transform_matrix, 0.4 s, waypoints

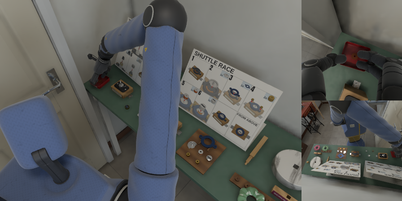R 655 371 47, 0 45 -89, 100 0 1, 26, tips 0 -25 158, 15 24 160, -15 24 160. Base. Camera -47 -351 930, 57 32 -76, 42 -90 -6
matrix: -0.006 1.000 0.003 0.655 0.891 0.004 0.454 0.371 0.454 0.005 -0.891 0.047; gripper: 0.026; thumb: 0.000 -0.025 0.158; index: 0.015 0.024 0.160; middle: -0.015 0.024 0.160
base: 0.000 0.000 0.000

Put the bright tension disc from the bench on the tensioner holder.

matrix: 0.139 0.985 0.107 0.650 0.887 -0.172 0.428 0.343 0.440 0.036 -0.897 0.103; middle: -0.015 0.023 0.160
